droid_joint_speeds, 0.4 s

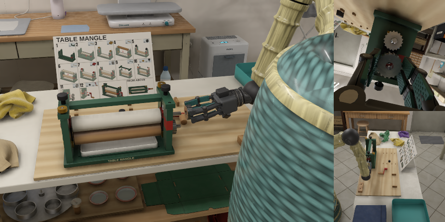R joints 149 52 -36 123 73 -65 4, 527 -453 137, 67 71 -20, -73 68 0, 47. Torso joints 658. Base. Camera 65 462 706, 46 -74 -49, -84 -54 2

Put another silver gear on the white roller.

[-0.09, 0.03, 0.22, 0.00, 0.08, 0.10, -0.05, 0.66, 0.002, 0.000, 0.000, 0.000]
